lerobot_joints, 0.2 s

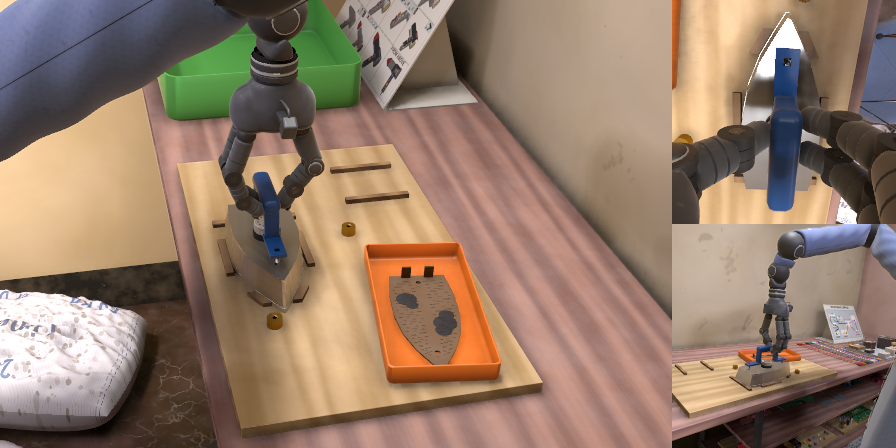R joints 131 33 -117 125 -67 28 7, 597 -117 136, -3 1 -100, -99 13 3, 18, tips 0 -20 175, 15 21 177, -15 20 178. Torso joints 549. Base. Camera 220 -1218 830, 34 78 -53, 93 -38 3
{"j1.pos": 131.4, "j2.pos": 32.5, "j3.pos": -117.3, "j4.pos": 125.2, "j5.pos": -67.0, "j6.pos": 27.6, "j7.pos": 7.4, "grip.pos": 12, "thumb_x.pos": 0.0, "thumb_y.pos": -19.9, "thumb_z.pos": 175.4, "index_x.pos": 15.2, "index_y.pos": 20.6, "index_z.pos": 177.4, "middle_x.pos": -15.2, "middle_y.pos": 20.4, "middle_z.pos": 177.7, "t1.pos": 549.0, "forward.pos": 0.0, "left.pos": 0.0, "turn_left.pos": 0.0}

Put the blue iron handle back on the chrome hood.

{"j1.pos": 131.1, "j2.pos": 32.5, "j3.pos": -117.3, "j4.pos": 125.2, "j5.pos": -66.9, "j6.pos": 27.3, "j7.pos": 7.4, "grip.pos": 2, "thumb_x.pos": 0.0, "thumb_y.pos": 7.9, "thumb_z.pos": 161.8, "index_x.pos": 15.2, "index_y.pos": -1.8, "index_z.pos": 168.6, "middle_x.pos": -15.2, "middle_y.pos": -3.1, "middle_z.pos": 168.0, "t1.pos": 549.0, "forward.pos": 0.0, "left.pos": -0.1, "turn_left.pos": 0.0}
